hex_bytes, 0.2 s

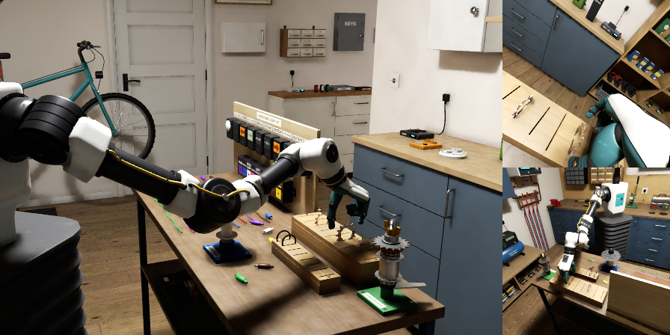R 247 473 1264, -3 100 8, 92 0 39, 48, tips 15 4 124, 15 90 126, 6 43 74, -10 40 66, -21 39 59. Base. Camera 581, 0 25 97, 100 -1 0

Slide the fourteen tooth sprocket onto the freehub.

7F580282B800800800822800800800800800800800800800800800800800800800800800800
